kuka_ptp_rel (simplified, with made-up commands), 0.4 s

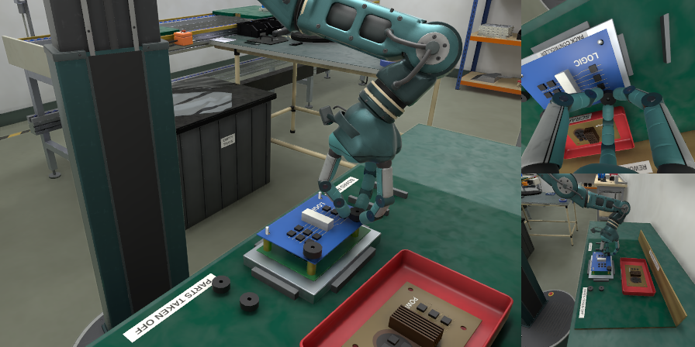R joints -30 39 37 -18 -111 -27, 464 181 85, 0 0 -100, 56 83 0, 19, tips 0 -18 152, 15 9 151, -16 9 151. Torso joints 825. Base. Camera 849 -243 428, -75 49 -46, 55 84 0

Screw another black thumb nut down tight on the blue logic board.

PTP_REL {A1 6.62, A2 0.82, A3 -1.51, A4 28.15, A5 -0.47, A6 42.69}
GRIP(5.0)
